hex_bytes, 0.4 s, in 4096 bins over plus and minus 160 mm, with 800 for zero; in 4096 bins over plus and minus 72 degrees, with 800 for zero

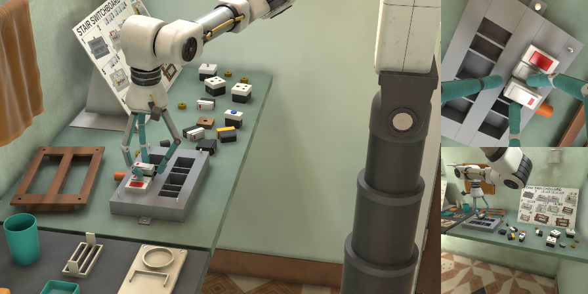R -157 715 1179, -4 100 2, -98 -4 20, 35, tips 0 -24 199, 21 12 199, -20 12 199. Base. Camera 779, 0 49 87, 100 1 0

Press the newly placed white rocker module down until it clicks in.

7FF82771C840819800CBD800800800800800800800800800800800800
